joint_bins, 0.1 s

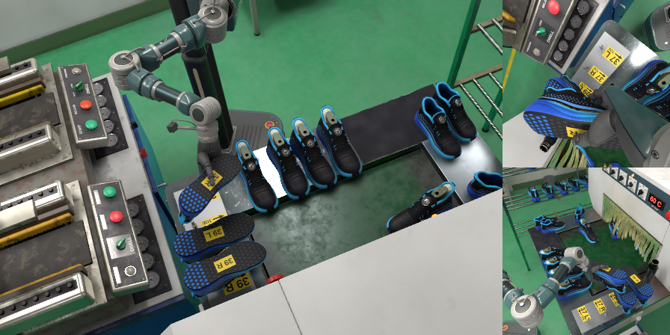R joints 77 133 -76 110 -111 76 41, 155 -722 315, 35 -87 -36, -36 23 -90, 69, tips 14 7 126, 20 94 126, 3 87 128, -12 83 121, -29 104 103. Torso joints 715. Base. Camera 577 -1451 1711, -19 49 -85, 98 18 -11

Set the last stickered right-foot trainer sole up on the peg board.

128 128 128 127 128 128 128 144 128 128 128 128 128 128 128 128 128 128 128 128 128 128 128 128 128 131 126
